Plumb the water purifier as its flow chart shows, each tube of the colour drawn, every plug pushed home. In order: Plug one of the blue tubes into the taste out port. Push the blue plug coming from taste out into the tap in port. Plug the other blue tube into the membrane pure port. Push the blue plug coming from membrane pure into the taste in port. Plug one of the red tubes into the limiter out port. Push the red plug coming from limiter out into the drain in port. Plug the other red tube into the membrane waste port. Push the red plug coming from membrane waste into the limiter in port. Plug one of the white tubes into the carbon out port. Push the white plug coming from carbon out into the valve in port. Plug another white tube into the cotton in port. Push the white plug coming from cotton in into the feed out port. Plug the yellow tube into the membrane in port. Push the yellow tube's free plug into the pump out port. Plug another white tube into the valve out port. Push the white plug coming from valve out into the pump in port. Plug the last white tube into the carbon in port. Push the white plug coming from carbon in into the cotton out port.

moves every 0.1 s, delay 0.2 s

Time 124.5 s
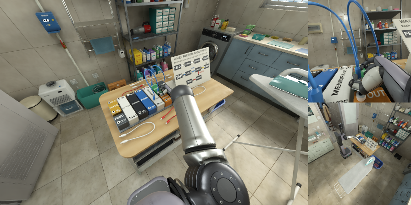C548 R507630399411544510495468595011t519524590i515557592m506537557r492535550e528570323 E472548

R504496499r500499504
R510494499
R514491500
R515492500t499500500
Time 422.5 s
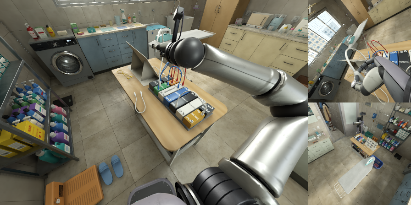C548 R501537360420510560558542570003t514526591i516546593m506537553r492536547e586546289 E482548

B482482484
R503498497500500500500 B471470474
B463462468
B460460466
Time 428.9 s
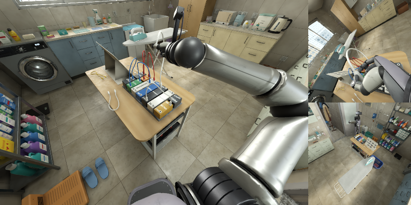C548 R501537360420511559558542570003t515526591i516546592m506537553r492536547e586546288 E482548

hold
hold
hold
hold
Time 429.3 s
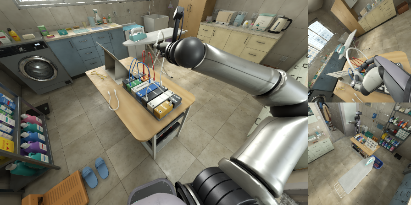C548 R501537360420511559558542570003t515526591i516546592m506537553r492536547e586546288 E482548

hold
hold
R497507500500501500500
R495518500500503499500
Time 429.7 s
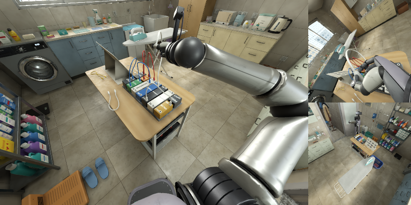C548 R501537360420511559558542570003t515526591i516546592m506537553r492536547e586546288 E482548

R492535501499505499500
R489548502499507498500
R484558501499509498500
R479562500499510498500
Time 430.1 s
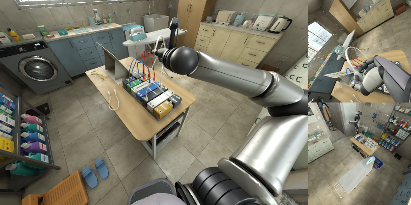C548 R500545360423512562561542567003t515526591i516546592m506537553r492536547e586547289 E482548

R473562498499510498500
R470561497500509497500
R473562496502506495500e463505530
R480563497504503493500e465515528
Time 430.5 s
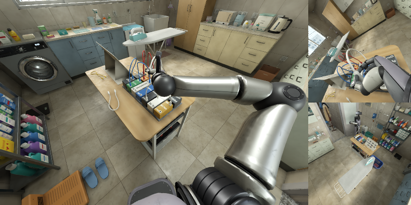C548 R493566361431514570569541559003t515526591i516546592m506537553r492536547e579547296 E482548

R490564498507501491500
R498563501509499490500
R505559504510498489500
R509554507509497489500
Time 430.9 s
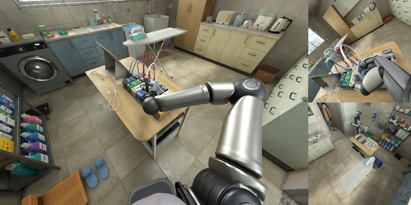C548 R488588360435516574574532559003t515526591i516546592m506537553r492536547e567550306 E482548

R513548510509497489500
R515545512509498490500
R516543513509498490500
R514540512508498491500
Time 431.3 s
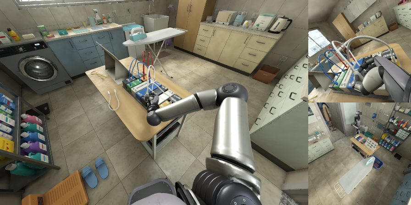C548 R491606363434516574576516564003t515526591i516546592m506537553r492536547e563558310 E482548

R511532509506498492500
R508522506504499495500
R505512503
R502505501501500499500
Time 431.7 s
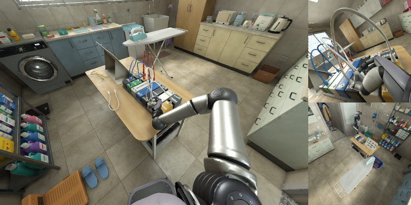C548 R496619367434516574575502566003t515526591i516545592m506537553r492536547e560565312 E482548

hold
hold
hold
hold
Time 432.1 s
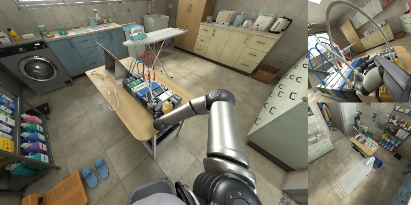C548 R497622368434516574575500566003t515526591i516546592m506537553r492536547e560567313 E482548

R499498499
hold
R499498500
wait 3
R500504498501500498500
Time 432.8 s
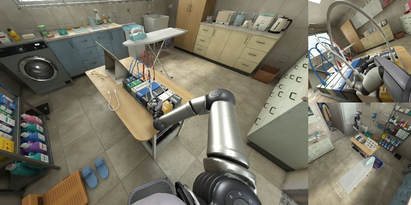C548 R496622368435516574575500566003t515526591i516546592m506537553r492536547e560566313 E482548

R500509497502500497500
R500512497502499497500
R500511498502499498500
R500508499
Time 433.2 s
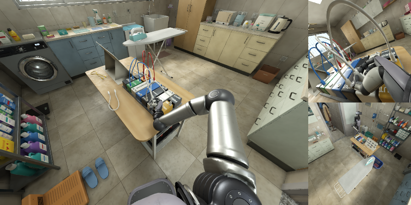C548 R497623368435516574575499566003t515526591i516546592m506537553r492536547e559567313 E482548

R500506499501500499500
hold
hold
hold
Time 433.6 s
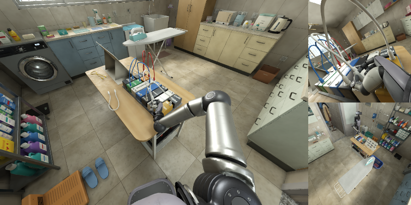C548 R497626368435516574574496567003t515526591i516546592m506537553r492536547e558569314 E482548

hold
hold
hold
hold
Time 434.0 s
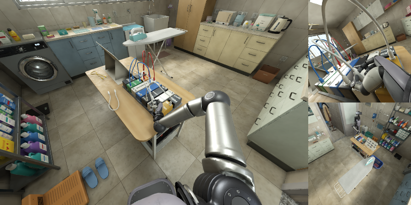C548 R497626368435516574574496567003t515526591i516546592m506537553r492536547e557569314 E482548

hold
hold
hold
hold
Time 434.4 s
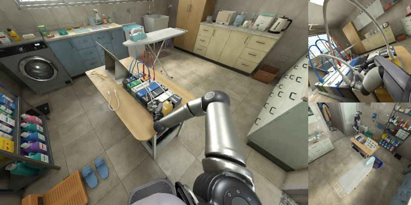C548 R497626368435516574574496567003t515526591i516546592m506537553r492536547e557569314 E482548

hold
hold
hold
hold
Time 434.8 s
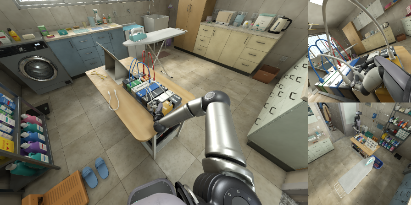C548 R497626368435516574574496567003t515526591i516546592m506537553r492536547e557569314 E482548

hold
hold
hold
hold
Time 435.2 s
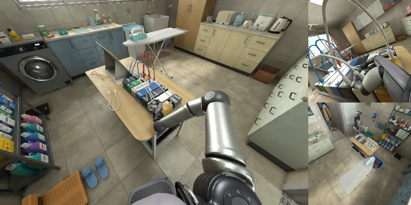C548 R497626368435516574574496567003t515526591i516546592m506537553r492536547e557569314 E482548

hold
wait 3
R499498499
R499495499t500518491i504482486
R500494500
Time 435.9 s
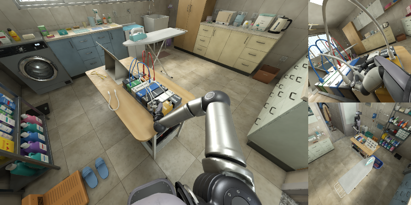C548 R497626368435516574574496567003t515526591i516546592m506537553r492536547e557569314 E482548

R499494502
R499498502
R499502501
R499505500
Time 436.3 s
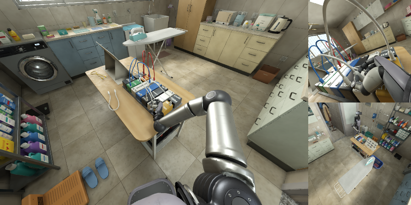C548 R497625368435516574574496567003t514526591i516546593m506537553r492536547e558568314 E482548

R500505499
R500505499
hold
hold
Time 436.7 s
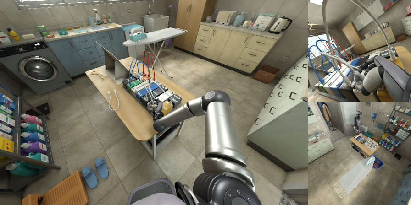C548 R497625369435516574574496567003t514526591i516546593m506537553r492536547e557569314 E482548

hold
hold
R501500498
R501497498
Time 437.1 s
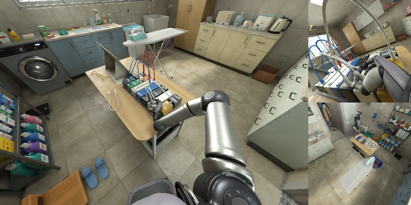C548 R496626369435516574574495567003t514526591i516546593m506537553r492536547e557569314 E482548

R501496497
R500496497
R499497496
R499499495
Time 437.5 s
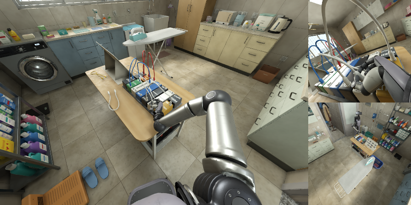C548 R497625368435516574574496567003t514526591i516546593m506537553r492536547e558568314 E482548

R499501496
R499504497
R499505499
R499505499
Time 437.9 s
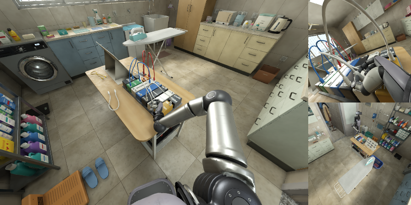C548 R497625367435516574574496567003t514526591i516546593m506537553r492536547e558568314 E482548

hold
hold
R500502499
hold
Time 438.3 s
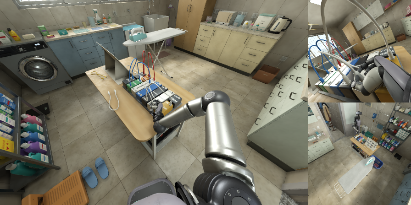C548 R497626368435516574574496567003t514526591i516546593m506537553r492536547e557569314 E482548

hold
hold
hold
R500499499
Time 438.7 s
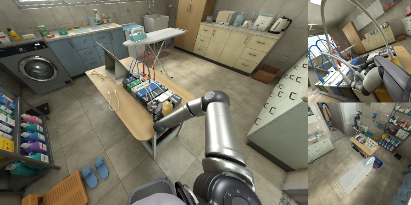C548 R497626368435516574574496567003t514526591i516545592m506537553r492536547e557569314 E482548

R500496499
R501494500
R501494501
R501496501
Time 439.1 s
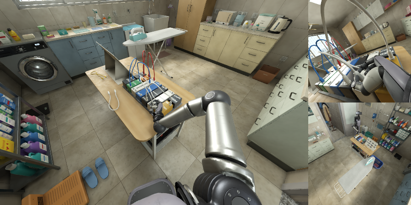C548 R497626367435516574574496567003t513526591i516545592m506537553r492536547e557569314 E482548

R501499501
R501502500
R501504500
R500505499
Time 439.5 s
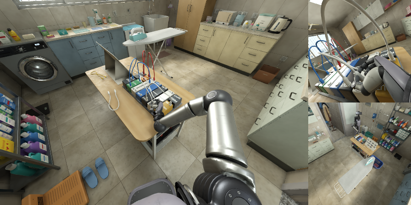C548 R497625368435516574574496567003t513526591i516546593m506537553r492536547e558568314 E482548

R499504499
R499504499t503518491
hold
hold
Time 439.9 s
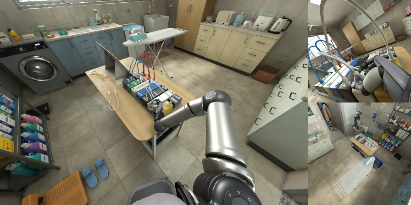C548 R497625368435516574574495567003t513526591i516546593m506537553r492536547e558569314 E482548

hold
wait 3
R499500498
R499497498
R498495499
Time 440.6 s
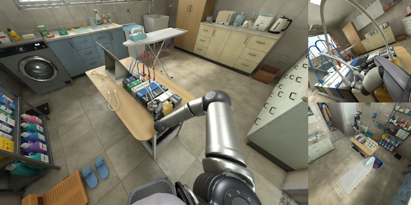C548 R497626368435516574574495567003t514526591i516545592m506537553r492536547e558569314 E482548

R497495499
R496496499
R495499499
R496502499
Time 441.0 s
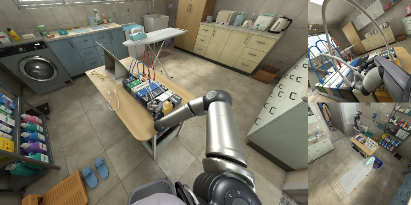C548 R497625368435516574574496567003t514526591i516545592m506537553r492536547e558568314 E482548

R498504500
R499505499
R500505499
hold
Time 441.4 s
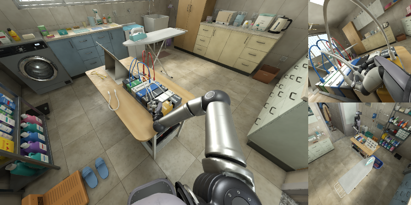C548 R496625368435516574574496567003t514526591i516546592m506537553r492536547e557569314 E482548

hold
hold
hold
hold
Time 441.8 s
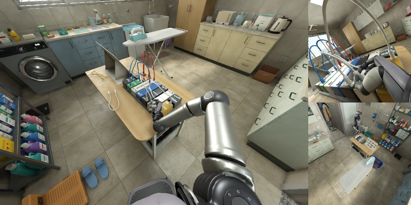C548 R496626368435516574574495567003t515526591i516545592m506537553r492536547e557569314 E482548

hold
R500499499
R500496499
R501495500
R501495501
R501497502
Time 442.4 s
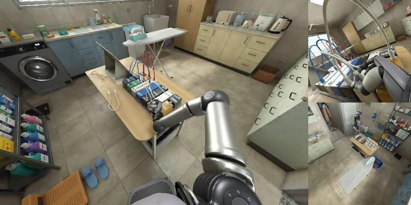C548 R496625368435516574574496567003t515526591i516545592m506537553r492536547e557569314 E482548

R501499503
R500502502
R500504501
R499505499
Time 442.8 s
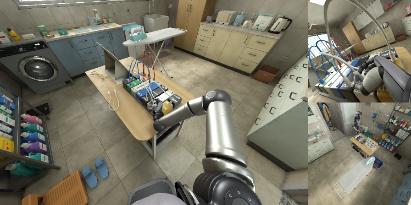C548 R497624369435516574574496567003t515526591i516545592m506537553r492536547e558568314 E482548

R500504499
R500504499
hold
hold
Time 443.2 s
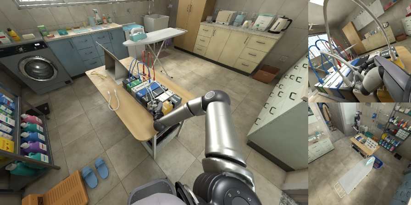C548 R497626370435516574574496567003t515526591i516546592m506537553r492536547e557569314 E482548

hold
hold
hold
hold
hold
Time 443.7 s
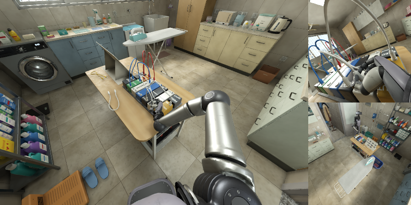C548 R497626370435516574574495567003t516526591i516545592m506537553r492536547e557569314 E482548

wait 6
R499499499
R499496498
R499495498
R500495497
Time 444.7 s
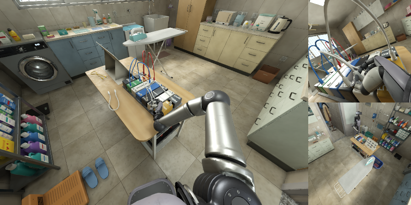C548 R497626370435516574574496567003t515526591i516545592m506537553r492536547e557569314 E482548

R499496496
R499498495
R499499495
R499500495
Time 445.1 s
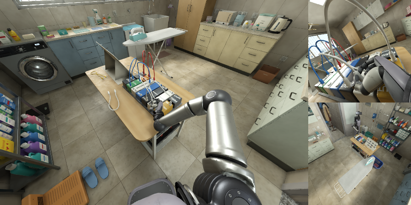C548 R497624369435516574574496567003t515526591i516545592m506537553r492536547e558568314 E482548

R499500495
R499500496
R499502497
R499504498
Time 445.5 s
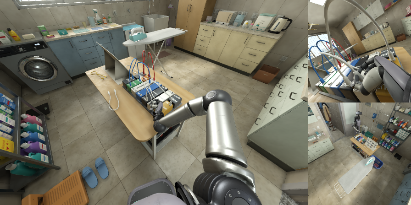C548 R497625367435516574574496567003t515526591i516545592m506537553r492536547e558568314 E482548

R500505498
R500504499
hold
hold
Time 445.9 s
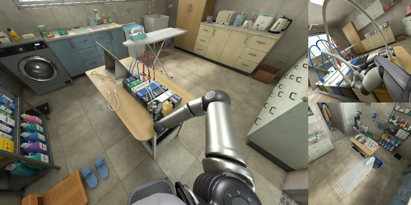C548 R497626367435516574574496567003t515526591i516545592m506537553r492536547e557569314 E482548

R499500499
R499496499t500518490
R499495499
R499495501
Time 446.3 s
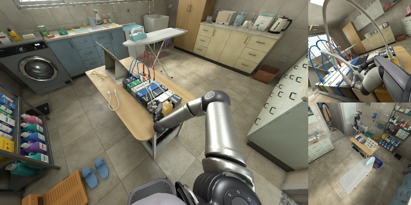C548 R497626367435516574574496567003t515526591i516546592m506537553r492536547e557569314 E482548

R498496502
R498498503
R498499504
R498500503
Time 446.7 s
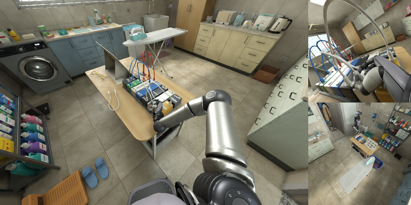C548 R497625367435516574574496567003t515526591i516546593m506537553r492536547e558568314 E482548

R499502502
R499504500
R499505500
R499504500
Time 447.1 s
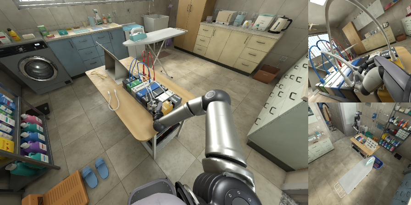C548 R496625369435516574574496567003t515526591i516546593m506537553r492536547e557568314 E482548

R499503499
hold
R500503499
hold
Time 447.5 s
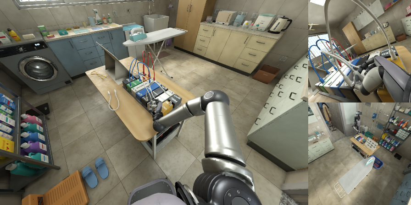C548 R496626369435516574574496567003t515526591i516546593m506537553r492536547e556569314 E482548

hold
R500499499
R500496498
R501495498
